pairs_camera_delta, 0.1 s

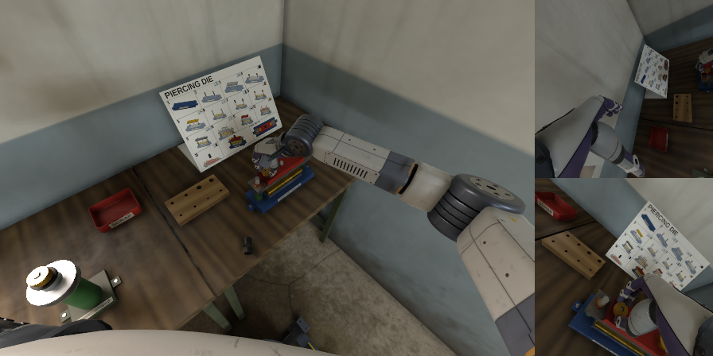R -3 -23 702, -1 62 78, -69 -57 45, 20, tips 13 29 124, 24 63 125, 6 65 125, -10 43 56, -22 42 51. L -461 -150 302, 0 63 77, -16 76 -63, 96, tips 15 12 123, 21 -106 124, 4 -106 125, -13 -107 122, -28 -104 102. Base. Head 9 51. Camera 1519, 0 -63 -77

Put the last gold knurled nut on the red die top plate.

R: position x=-1 y=+0 z=+0 rotation rx=-0.2 ry=+15.7 rz=+20.0 grip=-15 thumb thumb_x=+4 thumb_y=+12 thumb_z=-3 index index_x=-1 index_y=-4 index_z=-1 middle middle_x=+0 middle_y=-6 middle_z=-2 ring ring_x=+0 ring_y=-1 ring_z=+0 little little_x=+1 little_y=-1 little_z=+1 | L: position x=+0 y=+0 z=+0 | base forward=+0 left=+0 turn_left=+0.0
